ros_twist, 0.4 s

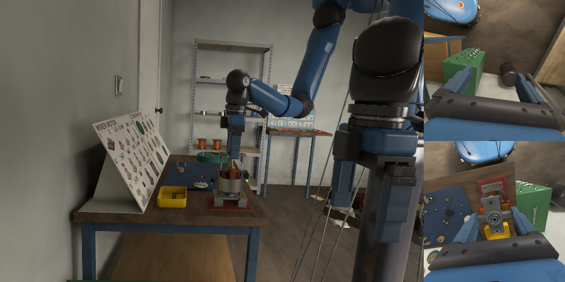R 452 16 177, 0 0 -100, 1 100 0, 71. L 345 510 201, 0 0 -100, 0 100 0, 94. Base. Camera 589 849 350, -8 -98 -16, -100 7 6

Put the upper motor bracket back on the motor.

right_twist: {linear: {x: 0.000, y: 0.000, z: -0.007}, angular: {x: 0.00, y: 0.00, z: 0.00}}
right_gripper: {position: 0.062}
left_twist: {linear: {x: 0.000, y: 0.000, z: 0.000}, angular: {x: 0.00, y: 0.00, z: 0.00}}
left_gripper: {position: 0.094}
cmd_vel: {linear: {x: 0.000, y: 0.000}, angular: {z: 0.000}}
